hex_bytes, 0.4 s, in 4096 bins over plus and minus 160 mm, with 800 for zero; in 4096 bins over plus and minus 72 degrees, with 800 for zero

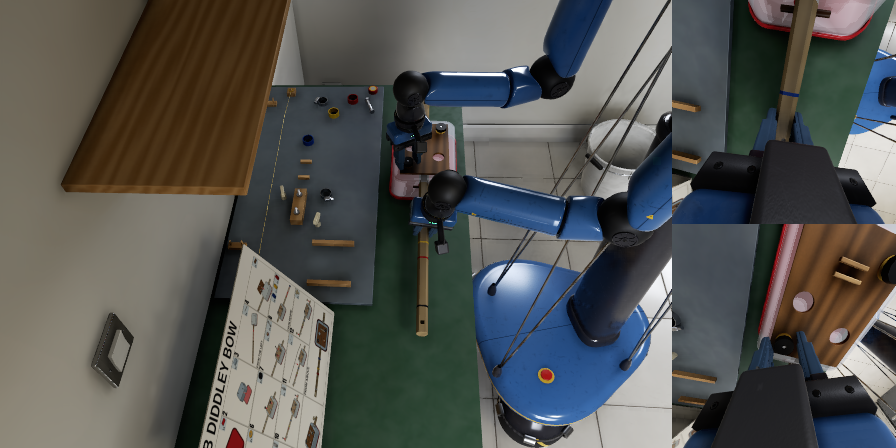R 96 1053 965, 0 100 0, 92 0 38, 36. L 118 1089 782, -14 95 28, 98 17 -10, 23. Base. Camera 1142, -6 80 59, 100 8 0

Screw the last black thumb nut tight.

8017FE7FF8078032729EE800800800800800800DFC800800800
